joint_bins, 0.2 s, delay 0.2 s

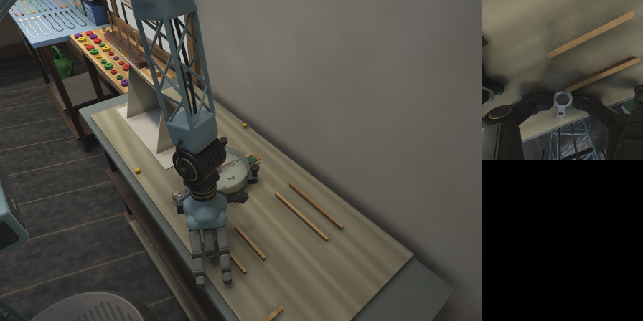R joints 10 47 -13 130 54 8 46, 488 -183 17, -2 -5 -100, -48 -87 5, 30, tips 0 -27 158, 30 125 157, 0 26 160, -30 123 158. Torso joints 633. Camera 268 -573 722, 46 56 -69, 78 -63 1

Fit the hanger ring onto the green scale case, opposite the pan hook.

128 128 128 128 128 128 128 22 128 128 127 128 125 131 128 127 126 128 126 129 128
